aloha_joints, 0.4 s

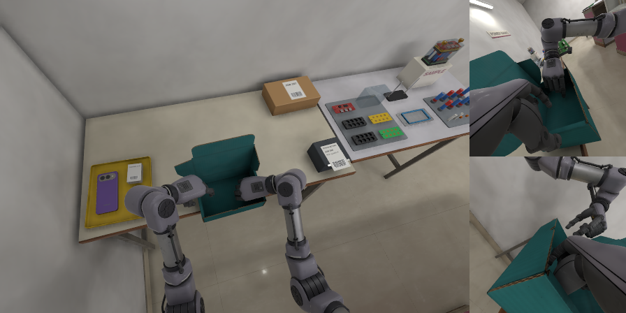R joints 30 -10 92 41 -97 -83, 592 -56 841, 38 23 -90, -10 97 21, 6, tips 17 33 124, 22 64 126, 5 44 74, -11 40 66, -27 38 59. L joints 38 -5 97 42 -108 -45, 581 96 921, 7 -19 -98, -31 93 -20, 33, tips 15 -13 124, 23 -79 125, 5 -44 74, -11 -41 64, -27 -38 60. Torso joints 355. Base. Camera 342 78 1634, 45 -16 -88, -24 -97 5
[0.664, -0.093, 1.692, 0.740, -1.881, -0.788, 0.35, 0.015, -0.013, 0.124, 0.023, -0.079, 0.125, 0.005, -0.044, 0.074, -0.011, -0.041, 0.064, -0.027, -0.038, 0.060, 0.532, -0.166, 1.603, 0.721, -1.693, -1.456, 0.06, 0.017, 0.033, 0.124, 0.022, 0.064, 0.126, 0.005, 0.044, 0.074, -0.011, 0.040, 0.066, -0.027, 0.038, 0.059, 0.355, 0.000, 0.000, 0.000]

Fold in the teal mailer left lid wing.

[0.585, 0.220, 1.726, 1.199, -1.563, -0.722, 0.35, 0.015, -0.013, 0.124, 0.023, -0.079, 0.125, 0.005, -0.044, 0.075, -0.011, -0.040, 0.066, -0.027, -0.038, 0.060, 0.514, -0.153, 1.589, 0.732, -1.682, -1.462, 0.37, 0.022, 0.004, 0.126, 0.022, 0.064, 0.125, 0.005, 0.044, 0.074, -0.011, 0.040, 0.066, -0.027, 0.038, 0.060, 0.354, 0.000, 0.000, 0.000]
